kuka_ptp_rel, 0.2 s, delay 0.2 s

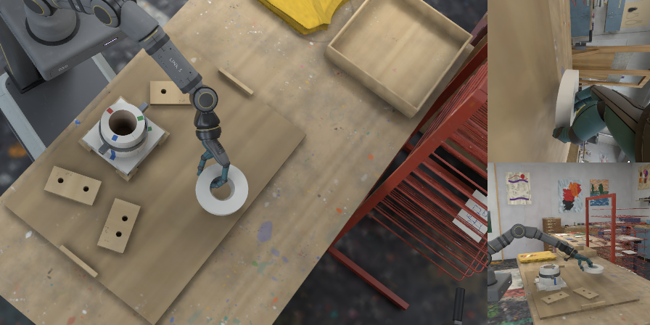R joints -25 50 -10 69 -63 32 39, 690 91 74, 26 -62 -74, 95 29 8, 35, tips 12 14 104, 18 62 105, 3 63 105. Torso joints 509. Base. Camera 1091 -343 1847, -20 28 -94, 58 80 12

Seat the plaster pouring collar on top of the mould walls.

PTP_REL {A1 -4.17, A2 -7.68, A3 -2.97, A4 9.60, A5 -2.19, A6 3.13, A7 5.51}
GRIP(20.5)
